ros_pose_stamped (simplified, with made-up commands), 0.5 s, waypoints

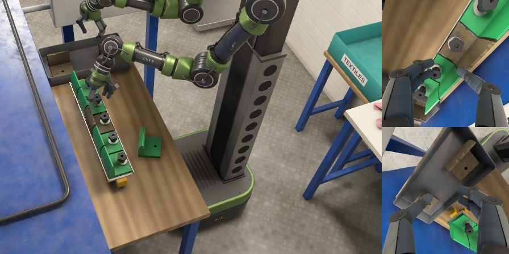R 465 -378 1017, 0 0 -100, -74 67 0, 48, tips 0 -33 146, 12 32 147, -12 32 147. L 542 -21 1007, 0 0 -100, 88 48 0, 44, tips 0 31 145, 12 -29 146, -12 -30 146. Base. Camera 872 1172 2438, -33 -52 -79, -91 41 11
right_pose: {position: {x: 0.4646, y: -0.3783, z: 1.0167}, orientation: {x: 0.405, y: -0.914, z: 0.001, w: 0.002}}
right_gripper: {position: 0.0478}
right_thumb: {thumb_x: 0.0000, thumb_y: -0.0332, thumb_z: 0.1457}
right_index: {index_x: 0.0115, index_y: 0.0315, index_z: 0.1467}
right_middle: {middle_x: -0.0115, middle_y: 0.0318, middle_z: 0.1466}
left_pose: {position: {x: 0.5415, y: -0.0208, z: 1.0069}, orientation: {x: 0.510, y: 0.860, z: 0.002, w: 0.000}}
left_gripper: {position: 0.0437}
left_thumb: {thumb_x: 0.0000, thumb_y: 0.0311, thumb_z: 0.1452}
left_index: {index_x: 0.0115, index_y: -0.0295, index_z: 0.1464}
left_middle: {middle_x: -0.0115, middle_y: -0.0299, middle_z: 0.1462}
base: {forward: 0.0000, left: 0.0000, turn_left: 0.000}

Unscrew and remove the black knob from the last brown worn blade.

right_pose: {position: {x: 0.4651, y: -0.3781, z: 1.0167}, orientation: {x: 0.404, y: -0.915, z: 0.001, w: 0.001}}
right_thumb: {thumb_x: 0.0000, thumb_y: -0.0335, thumb_z: 0.1458}
right_index: {index_x: 0.0115, index_y: 0.0324, index_z: 0.1466}
right_middle: {middle_x: -0.0115, middle_y: 0.0318, middle_z: 0.1465}
left_pose: {position: {x: 0.5414, y: 0.0250, z: 1.0073}, orientation: {x: 0.499, y: 0.866, z: 0.003, w: -0.001}}
left_gripper: {position: 0.0433}
left_thumb: {thumb_x: 0.0000, thumb_y: 0.0316, thumb_z: 0.1453}
left_index: {index_x: 0.0115, index_y: -0.0301, index_z: 0.1465}
left_middle: {middle_x: -0.0115, middle_y: -0.0305, middle_z: 0.1463}
base: {forward: 0.0000, left: 0.0001, turn_left: 0.000}
